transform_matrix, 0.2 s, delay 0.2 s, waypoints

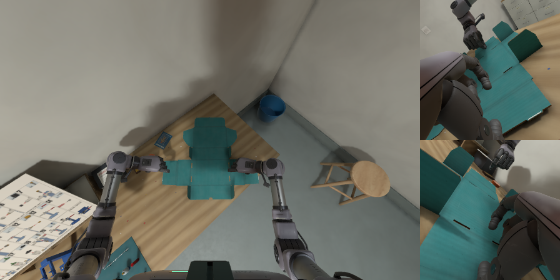R 358 -137 14, 6 36 -93, 13 92 36, 30, tips 15 15 109, 24 76 109, 5 44 74, -11 40 66, -27 37 60. L 350 251 60, 0 -28 -96, 0 96 -28, 28, tips 15 -17 108, 24 -76 109, 5 -44 74, -11 -40 66, -27 -37 60. Base. Head 0 69. Camera 216 1 851, 36 0 -93, 0 -100 0
right matrix: -0.990 0.130 0.059 0.358 0.143 0.923 0.356 -0.137 -0.008 0.361 -0.932 0.014; gripper: 0.030; thumb: 0.015 0.015 0.109; index: 0.024 0.076 0.109; middle: 0.005 0.044 0.074; ring: -0.011 0.040 0.066; little: -0.027 0.037 0.060
left matrix: -1.000 0.002 0.000 0.350 0.002 0.960 -0.279 0.251 0.000 -0.279 -0.960 0.060; gripper: 0.028; thumb: 0.015 -0.017 0.108; index: 0.024 -0.076 0.109; middle: 0.005 -0.044 0.074; ring: -0.011 -0.040 0.066; little: -0.027 -0.037 0.060
base: 0.000 0.000 0.000
head: 0.001 1.202

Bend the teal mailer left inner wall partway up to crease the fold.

right matrix: -0.989 0.135 0.056 0.354 0.146 0.917 0.370 -0.140 -0.001 0.374 -0.927 0.008; gripper: 0.033; thumb: 0.016 0.008 0.106; ring: -0.011 0.040 0.067
left matrix: -1.000 0.001 -0.002 0.350 0.002 0.959 -0.283 0.250 0.002 -0.283 -0.959 0.056; thumb: 0.015 -0.017 0.109; middle: 0.005 -0.044 0.075; ring: -0.011 -0.040 0.067
head: 0.000 1.201
